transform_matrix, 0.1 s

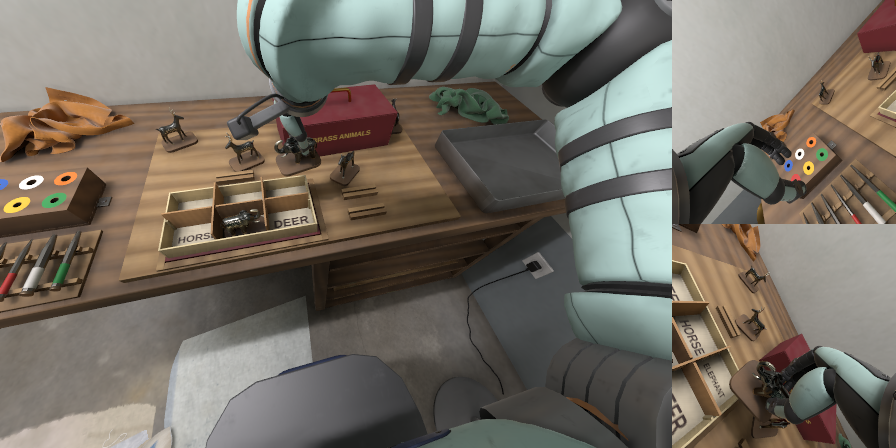R 520 -54 152, 2 -21 -98, 98 20 -2, 16, tips 13 25 104, 17 53 105, 3 54 105. L 472 411 243, 0 0 -100, -100 0 0, 33, tips 13 -17 105, 18 -62 106, 4 -62 105. Base. Camera 200 -19 400, 52 -18 -84, -24 -97 6
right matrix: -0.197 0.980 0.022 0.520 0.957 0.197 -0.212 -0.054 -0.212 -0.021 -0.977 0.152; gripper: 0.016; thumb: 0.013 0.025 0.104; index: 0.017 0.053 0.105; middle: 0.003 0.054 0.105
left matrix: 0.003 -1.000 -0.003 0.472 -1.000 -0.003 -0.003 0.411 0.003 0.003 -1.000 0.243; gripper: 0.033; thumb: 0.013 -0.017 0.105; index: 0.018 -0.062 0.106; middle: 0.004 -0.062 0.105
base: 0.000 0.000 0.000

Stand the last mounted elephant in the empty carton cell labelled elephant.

right matrix: -0.050 0.999 -0.001 0.520 0.977 0.049 -0.209 -0.030 -0.209 -0.011 -0.978 0.148; gripper: 0.001; thumb: 0.013 0.037 0.100; index: 0.017 0.045 0.102; middle: 0.003 0.049 0.104
left matrix: 0.002 -1.000 -0.003 0.472 -1.000 -0.002 -0.003 0.411 0.003 0.003 -1.000 0.243; thumb: 0.013 -0.016 0.105; middle: 0.003 -0.062 0.105
